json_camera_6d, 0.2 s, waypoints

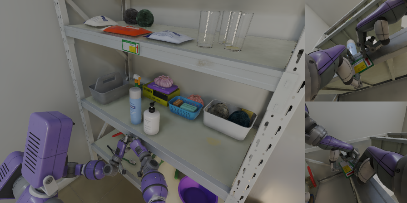R -98 252 1033, -2 -11 99, -70 -71 -10, 0, tips 21 44 80, 17 49 125, 6 44 75, -10 40 66. L -125 246 1080, 64 -38 67, 9 90 43, 31, tips 15 -15 108, 16 -79 108, 6 -43 74, -10 -40 66. Camera 1661, 3 -86 -51
{"right": {"position": [-0.098, 0.252, 1.033], "rotation": [-0.716, 0.695, 0.062, -0.698, -0.710, -0.098], "gripper": 0.000, "thumb": [0.021, 0.044, 0.080], "index": [0.017, 0.049, 0.125], "middle": [0.006, 0.044, 0.075], "ring": [-0.010, 0.040, 0.066]}, "left": {"position": [-0.125, 0.246, 1.080], "rotation": [0.767, 0.214, -0.605, 0.089, 0.898, 0.430], "gripper": 0.031, "thumb": [0.015, -0.015, 0.108], "index": [0.016, -0.079, 0.108], "middle": [0.006, -0.043, 0.074], "ring": [-0.010, -0.040, 0.066]}}

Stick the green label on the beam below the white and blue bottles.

{"right": {"position": [-0.095, 0.251, 1.036], "rotation": [-0.718, 0.693, 0.066, -0.696, -0.712, -0.092], "gripper": 0.000, "thumb": [0.021, 0.044, 0.080], "index": [0.016, 0.052, 0.126], "middle": [0.006, 0.044, 0.074], "ring": [-0.010, 0.040, 0.066]}, "left": {"position": [-0.125, 0.245, 1.082], "rotation": [0.768, 0.214, -0.604, 0.086, 0.900, 0.428], "gripper": 0.028, "thumb": [0.016, -0.017, 0.107], "index": [0.016, -0.077, 0.108], "middle": [0.006, -0.043, 0.075], "ring": [-0.010, -0.040, 0.066]}}
